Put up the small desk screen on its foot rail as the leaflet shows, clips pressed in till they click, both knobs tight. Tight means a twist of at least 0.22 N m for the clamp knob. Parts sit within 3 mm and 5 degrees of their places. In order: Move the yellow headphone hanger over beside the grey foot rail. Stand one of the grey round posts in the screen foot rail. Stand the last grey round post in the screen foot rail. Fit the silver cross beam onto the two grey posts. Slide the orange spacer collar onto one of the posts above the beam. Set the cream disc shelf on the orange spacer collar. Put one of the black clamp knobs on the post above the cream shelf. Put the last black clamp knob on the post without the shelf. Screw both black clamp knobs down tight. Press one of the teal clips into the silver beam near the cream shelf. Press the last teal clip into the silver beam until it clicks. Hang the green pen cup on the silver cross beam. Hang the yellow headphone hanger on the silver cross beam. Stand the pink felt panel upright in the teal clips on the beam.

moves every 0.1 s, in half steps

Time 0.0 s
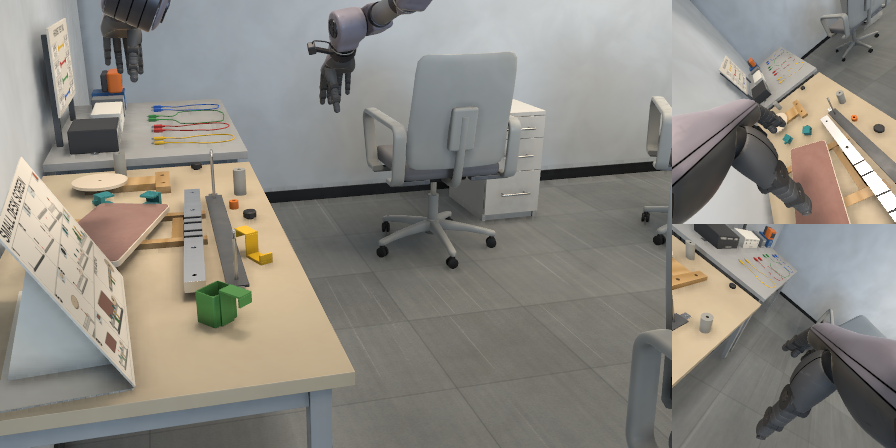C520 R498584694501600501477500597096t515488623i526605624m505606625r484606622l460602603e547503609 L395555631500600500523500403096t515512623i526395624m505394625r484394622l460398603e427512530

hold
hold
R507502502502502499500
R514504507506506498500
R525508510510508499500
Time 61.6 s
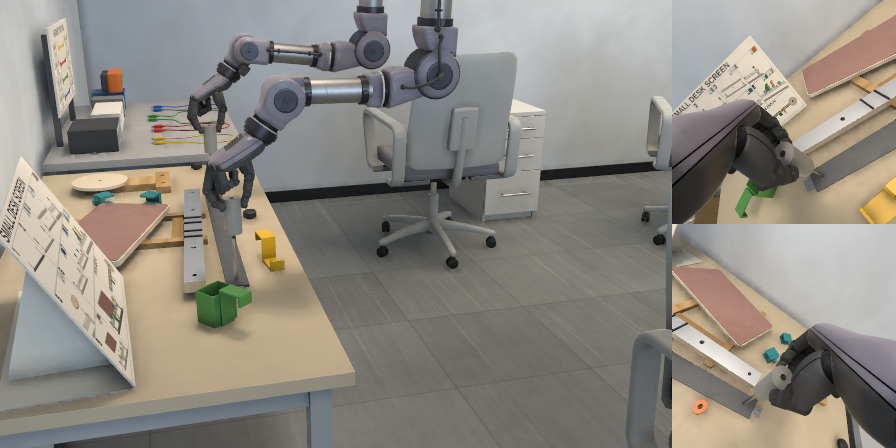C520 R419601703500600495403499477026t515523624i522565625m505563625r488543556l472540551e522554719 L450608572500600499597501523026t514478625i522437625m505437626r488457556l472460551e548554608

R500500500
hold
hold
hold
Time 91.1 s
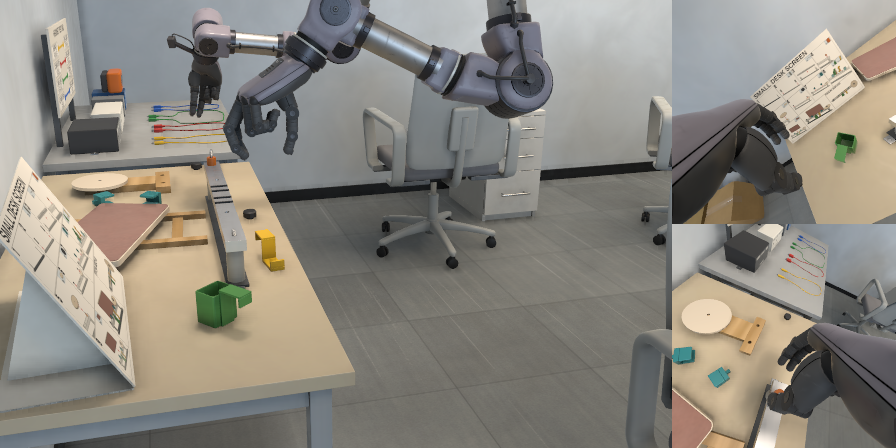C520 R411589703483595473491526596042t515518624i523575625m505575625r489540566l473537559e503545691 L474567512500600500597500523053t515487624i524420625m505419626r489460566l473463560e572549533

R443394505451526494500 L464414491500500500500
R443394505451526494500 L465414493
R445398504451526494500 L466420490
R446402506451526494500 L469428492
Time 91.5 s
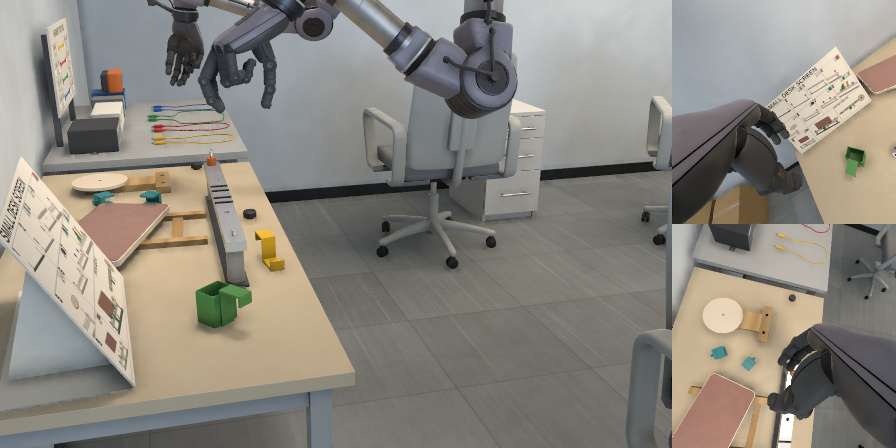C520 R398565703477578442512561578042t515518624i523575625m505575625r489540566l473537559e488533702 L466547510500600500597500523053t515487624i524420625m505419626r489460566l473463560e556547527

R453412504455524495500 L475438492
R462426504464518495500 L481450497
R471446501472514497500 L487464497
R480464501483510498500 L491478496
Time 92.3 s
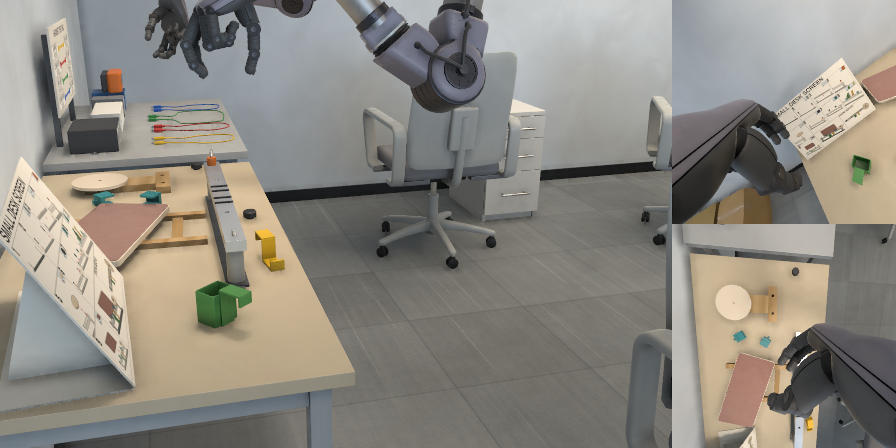C520 R389549703470562427524579557042t515518624i523575625m505575625r489540566l473537559e477519708 L462537509500600500597500523053t515487624i524420625m505419626r489460566l473463560e543544524

hold
B502497500
B506491500
B513481500
B520472499
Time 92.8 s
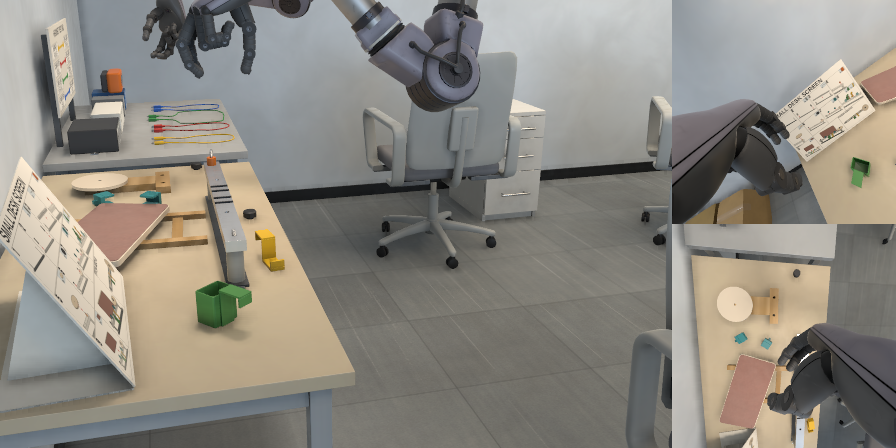C520 R386549705470562427524579557042t515518624i523575625m505575625r489540566l473537559e474519711 L459537511500600500597500523053t515487624i524420625m505419626r489460566l473463560e540544527

B527463499
R497496503 B532456499
B536450500
B538446499
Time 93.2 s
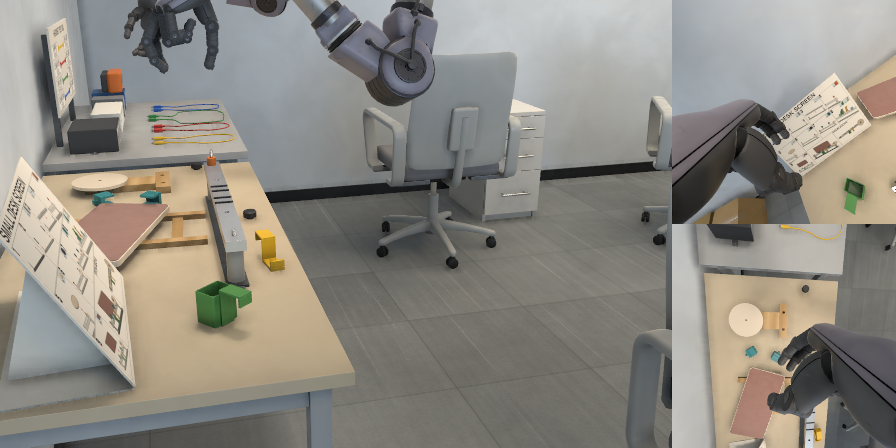C520 R369549720470562427524579557042t515518624i523575625m505575625r489540566l473537559e458519726 L442537526500600500597500523053t515487624i524420625m505419626r489460566l473463560e523544541

B539445499
B539446499
B537449500
B535452499
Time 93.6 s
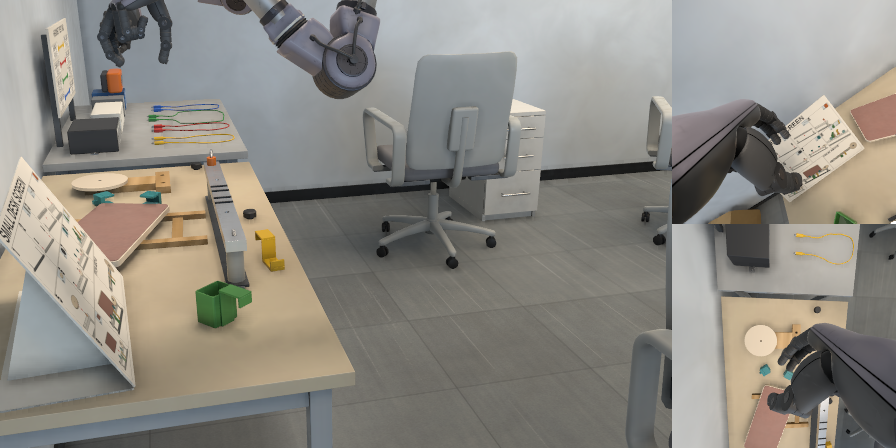C520 R348549739470562427524579557042t515518624i523575625m505575625r489540566l473537559e436519744 L420537545500600500597500523053t515487624i524420625m505419626r489460566l473463560e502544559

B530458499
B524466499
B518474500
B512483500
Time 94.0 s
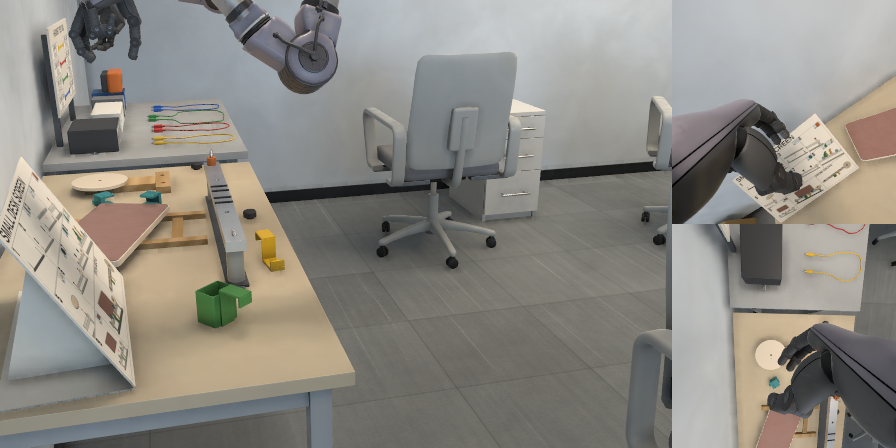C520 R334548752469562427524579557042t515518624i523575625m505575625r489540566l473537559e423519757 L406537557500600500597500523053t515487624i524420625m505419626r489460566l473463560e487544572

hold
hold
hold
hold
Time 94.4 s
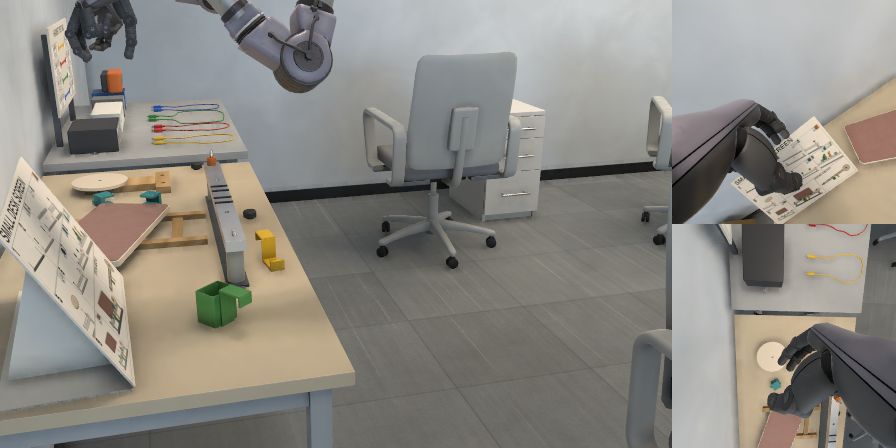C520 R333549753470562427524579557042t515518624i523575625m505575625r489540566l473537559e421519758 L404537558500600500597500523053t515487624i524420625m505419626r489460566l473463560e486544573

hold
hold
hold
R500502500 L500502500
R500510500e500510500 L500510500e500510500
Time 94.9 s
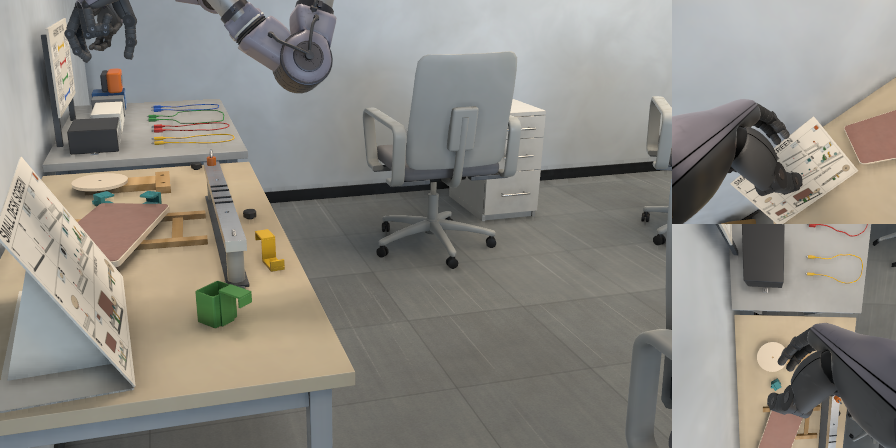C520 R333549753469562427524579557042t515518624i523575625m505575625r489540566l473537559e421519758 L404537559500600500597500523053t515487624i524420625m505419626r489460566l473463560e486544573

R500522500e500522500 L500520500e500522500
R500532500e500534500 L500532500e498534501
R500538500e500540500 L500540500e500540500
R500548500e502546499 L500550500e502546501
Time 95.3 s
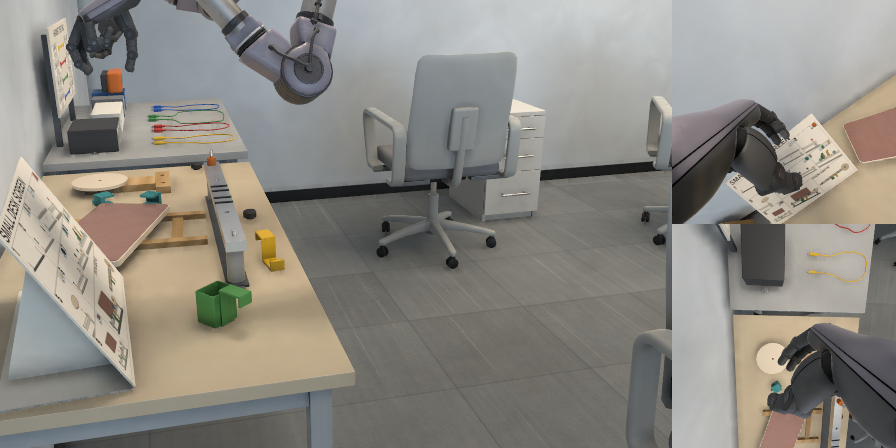C520 R333555753469562427524579557042t515518624i523575625m505575625r489540566l473537559e421525758 L404544559500600500597500523053t515487624i524420625m505419626r489460566l473463560e486550573

R500554500e502546499 L500552500e505546503
R500554500e501546498 L500552500e505546505
R500542500e500542500 L500542500e502542501
R500540500e500542500 L500542500e500542500
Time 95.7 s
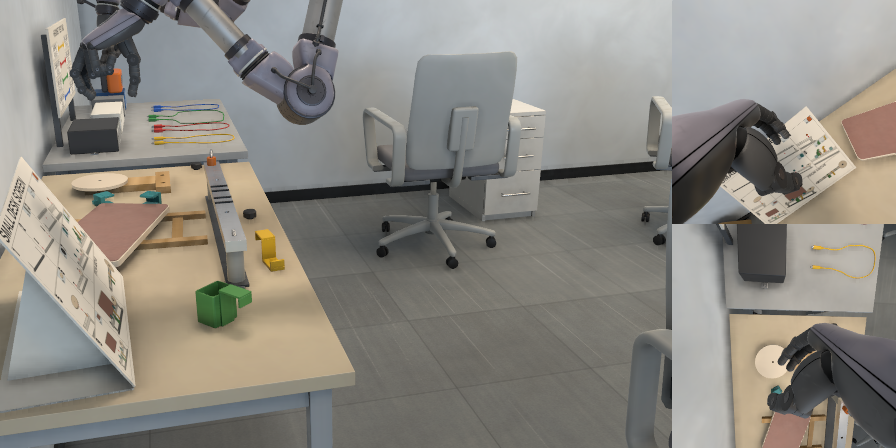C520 R333566753469561427524579557042t515518624i523575625m505575625r489540566l473537559e421535758 L404554559500600500597500523053t515487624i524420625m505419626r489460566l473463560e487560574

R500542500e500544500 L500542500e500542500
R500542500e500542500 L500542500e500542500
R500542500e500542500 L500542500e500542500
R500540500e501542502 L500540500e499542498
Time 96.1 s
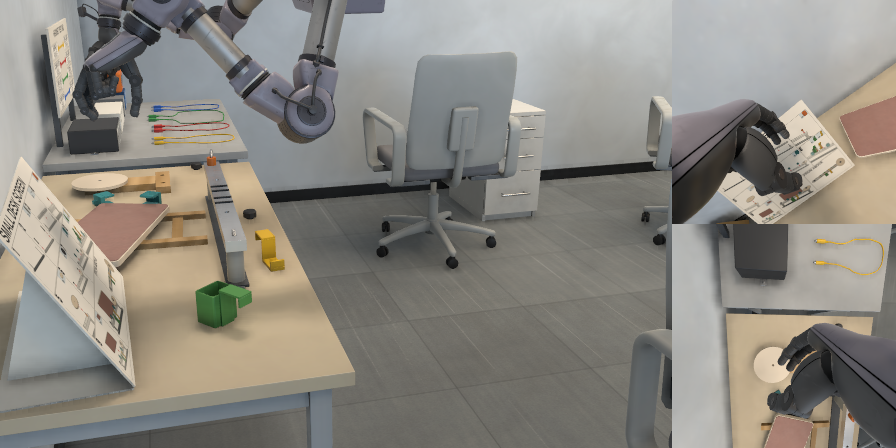C520 R333574753469562427524579557042t515518624i523575625m505575625r489540566l473537559e421544758 L404563559500600500597500523053t515487624i524420625m505419626r489460566l473463560e487569574

R500542500e501544502 L500542500e499544498
R501542502e500542500 L500542500e499542498
R500544500e500544500 L500544500e500544500
R500546500e500544500 L500544500e500544500
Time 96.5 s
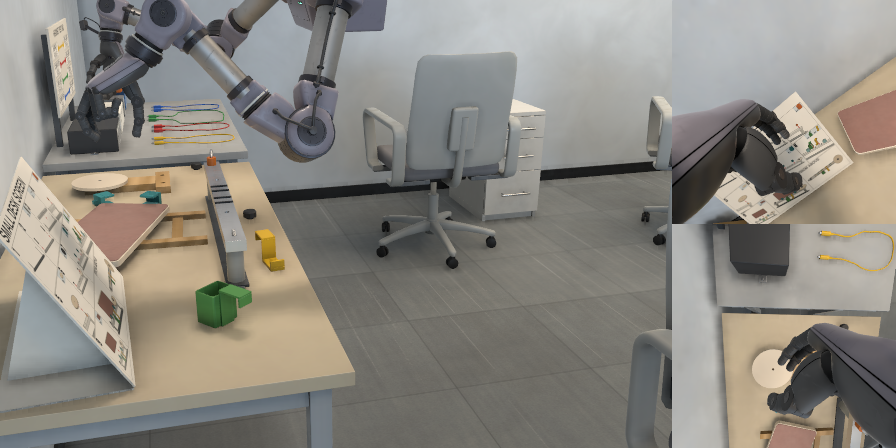C520 R333583753469562427524579557042t515518624i523575625m505575625r489540566l473537559e421553758 L404572559500600500597500523053t515487624i524420625m505419626r489460566l473463560e487578574

R500544500e500544500 L500544500e500544500
R500542500e500542500 L500542500e500542500
R500538500e500540500 L500540500e500540500
R500540500e500542500 L500540500e500540500
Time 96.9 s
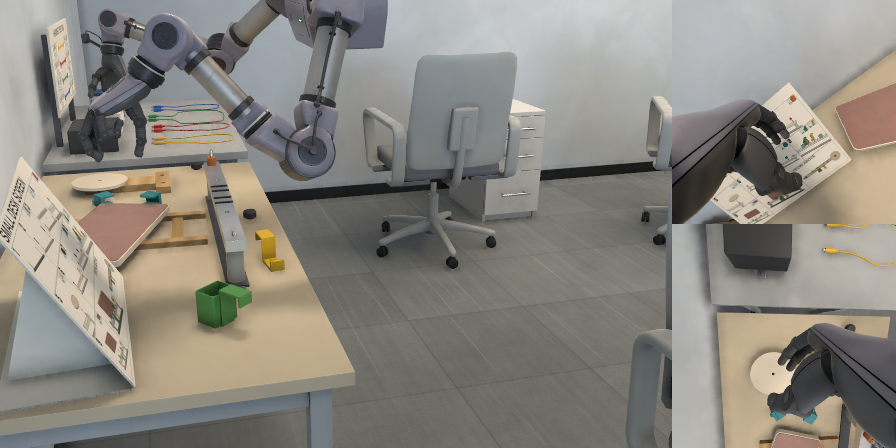C520 R333591753469562427524579557042t515518624i523575625m505575625r489540566l473537559e421562758 L404580559500600500597500523053t515487624i524420625m505419626r489460566l473463560e487587574

R500542500e500542500 L500540500e500542500
R500538500e500540500 L500536500e497540497
R500528500e499536502 L500528500e492536494
R500514500e499524502 L500516500e495524495
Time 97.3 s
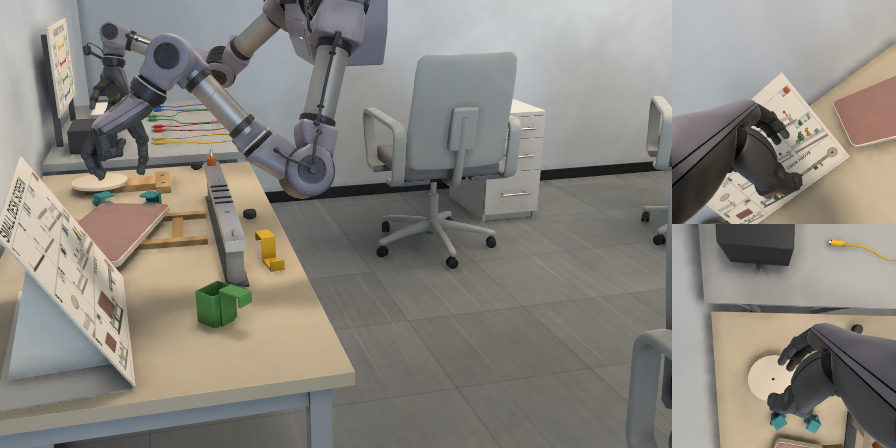C520 R333600753469562427524579557042t515518624i523575625m505575625r489540566l473537559e421570758 L404589559500600500597500523053t515487624i524420625m505419626r489460566l473463560e486595573

hold
hold
L500502500
hold
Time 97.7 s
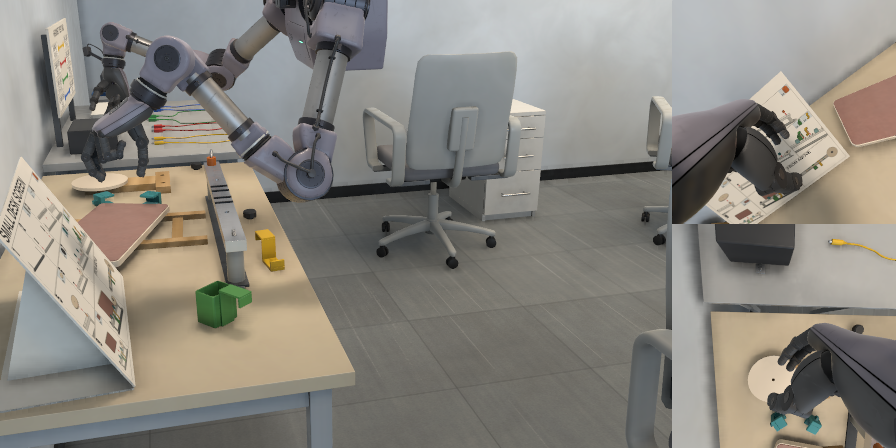C520 R333601753469562427524579557042t515518624i523575625m505575625r489540566l473537559e421571758 L404589559500600500597500523053t515487624i524420625m505419626r489460566l473463560e486596573

R500502500
R500508500
R499526496
R498550494
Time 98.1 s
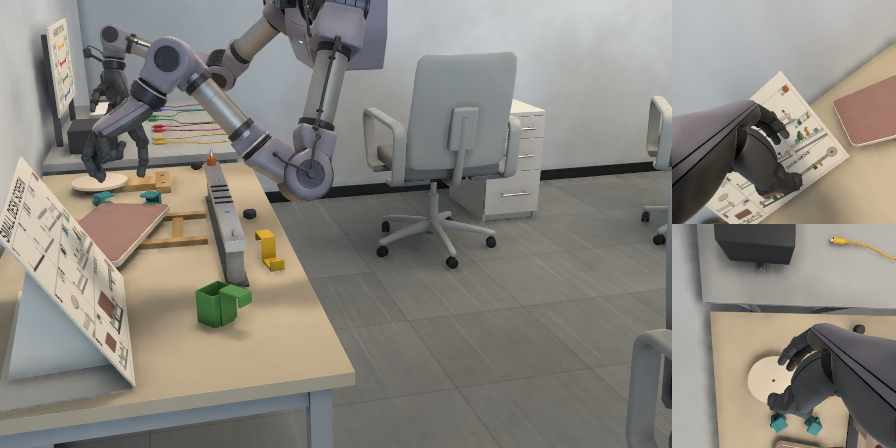C520 R333603753469561427524579557042t515518624i523575625m505575625r489540566l473537559e421572758 L404589559500600500597500523053t515487624i524420625m505419626r489460566l473463560e486596573

R496584491
R495608487
R494616485500498500500
R497610488
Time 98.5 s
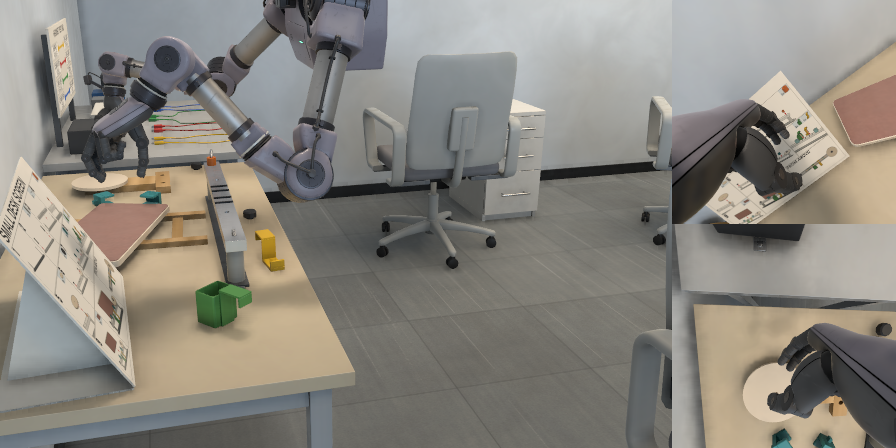C520 R332623751470561427524579556042t515518624i523575625m505575625r489540566l473537559e421576751 L404589559500600500597500523053t515487624i524420625m505419626r489460566l473463560e486596573

R496586493
R499568496
R499546496
R500530494
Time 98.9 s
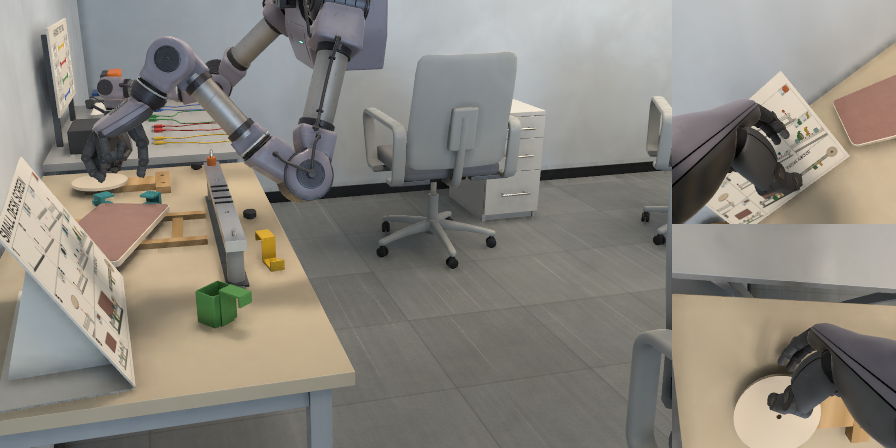C520 R331638749471561426523579556042t515518624i523575625m505575625r489540566l473537559e419577746 L404589559500600500597500523053t515487624i524420625m505419626r489460566l473463560e486596573

R502518491
R503510487
R503506479
R505504472
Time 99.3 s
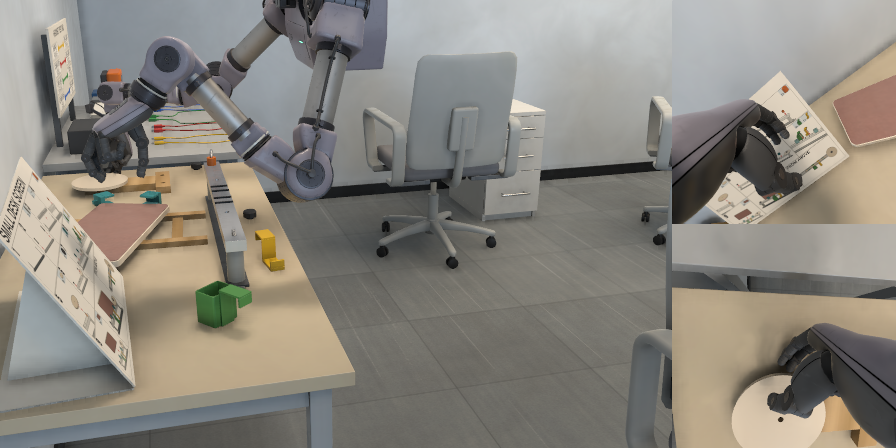C520 R332641747470562427523579557042t515518624i523575625m505574625r489540566l473537559e420579744 L404589559500600500597500523053t515487624i524420625m505419626r489460566l473463560e486596573

R506504469m500502500
R506502474m500503501
R503502481
R502504485
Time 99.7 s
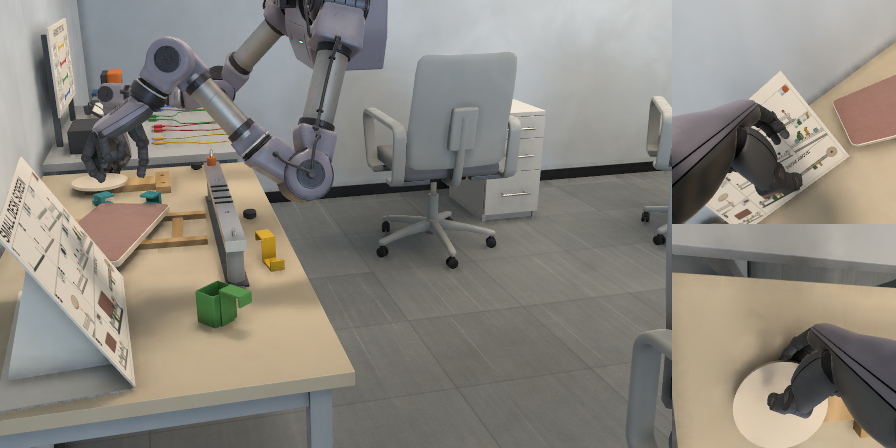C520 R332640742470562427523579557042t515518624i523575625m505574625r489540566l473537559e421581742 L404589559500600500597500523053t515487624i524420625m505419626r489460566l473463560e486596573

Rm500503501
R502504493
hold
Rm500504500
R503504495t500502500i500498500m500498500
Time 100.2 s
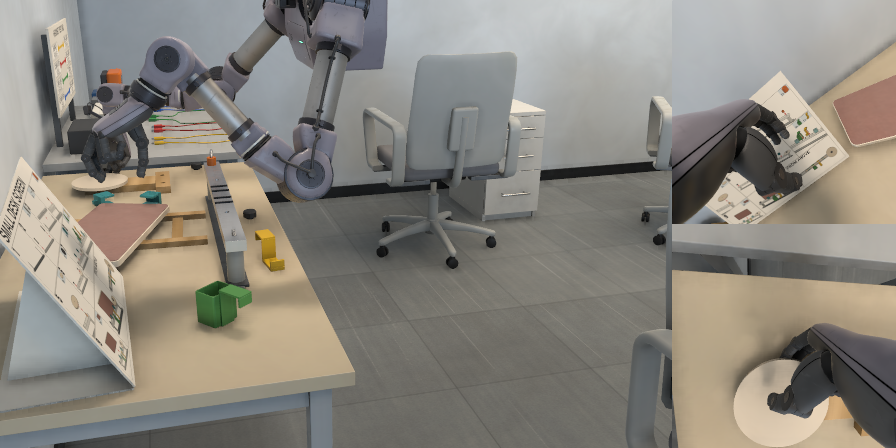C520 R332640742470562427524578557042t515518624i523575625m505574625r489540566l473537559e421581742 L404589559500600500597500523053t515487624i524420625m505419626r489460566l473463560e486596573

Rt500505500i500496500m500495500
Ri500496500
Rt500504500i500496500m500495500
Rt500504500i500501500m500495500
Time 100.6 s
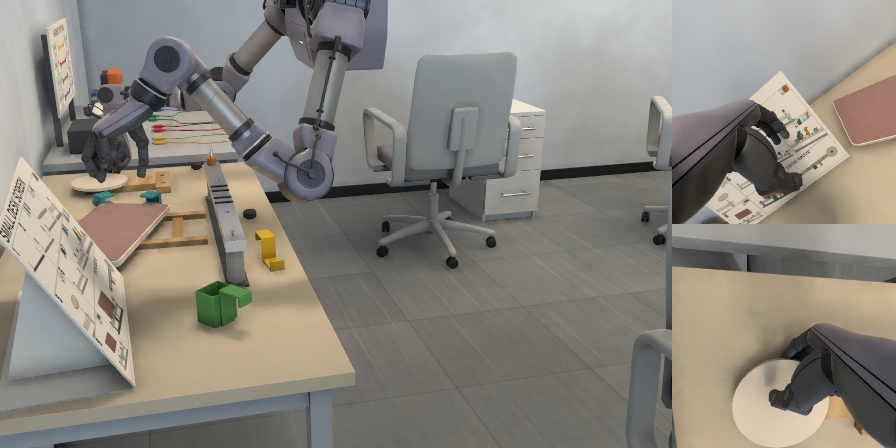C520 R333641741470561427524579557033t515523624i523571625m505569625r489540566l473537559e422582742 L404589559500600500597500523053t515487624i524420625m505419626r489460566l473463560e486596573

Rm500495500
Rt500504500m500499500
Rt500504500
Rt500504500
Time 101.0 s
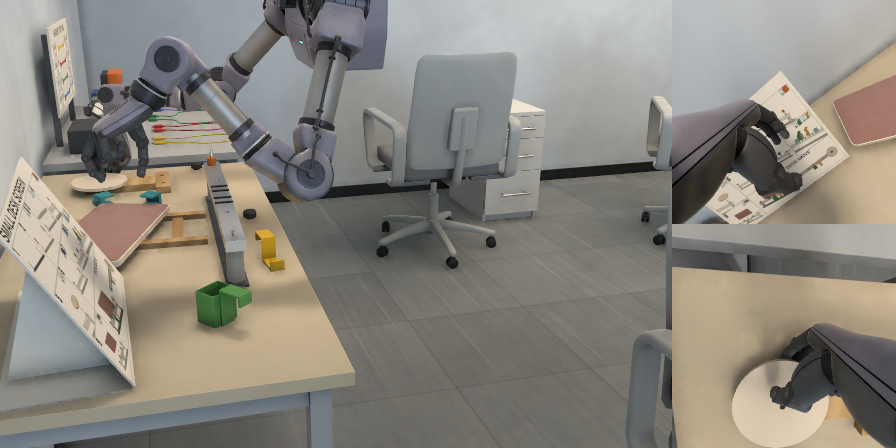C520 R333641741470561427524579557028t515528624i523573625m505567626r489540566l473537559e422581742 L404589559500600500597500523053t515487624i524420625m505419626r489460566l473463560e486596573

Rt500504500
Rt500504500
hold
Rt500503500
Rt500503500
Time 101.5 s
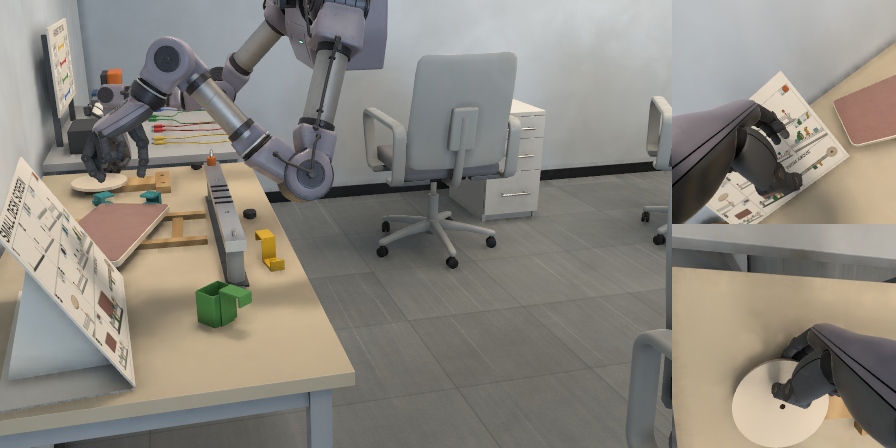C520 R333641741470561427524579557022t515533624i523573625m505568626r489540566l473537559e422581742 L404589559500600500597500523053t515487624i524420625m505419626r489460566l473463560e486596573

Rt500503500
Rt500503500
Rt500503500
Rt500503500
Rt500503500
Rt500503500
Rt500503500
Rt500503500
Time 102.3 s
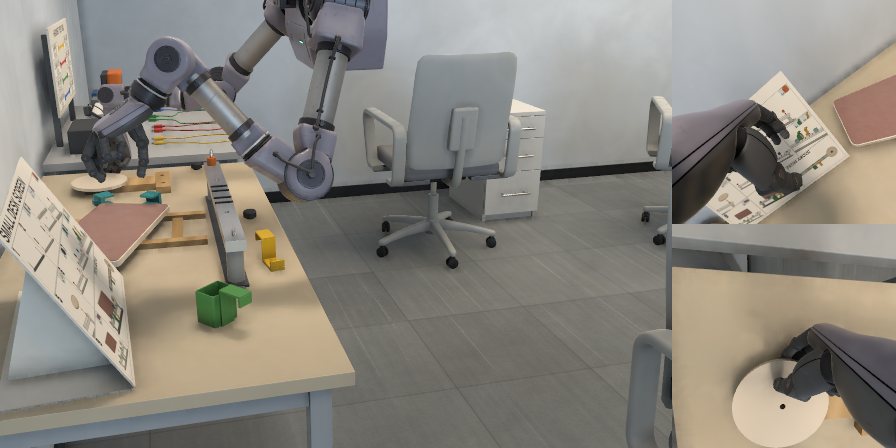C520 R333641741470561427524579557015t515541624i523573625m505568626r489540566l473537559e422581742 L404589559500600500597500523053t515487624i524420625m505419626r489460566l473463560e486596573

Rt500503500
Rt500502499i500498500m500497499
Rt501512495i499493499m500492497r500500498l500500499
Rt503521490i499488498m500487495r500500497l500500497
Rt503522489i499488497m500485494
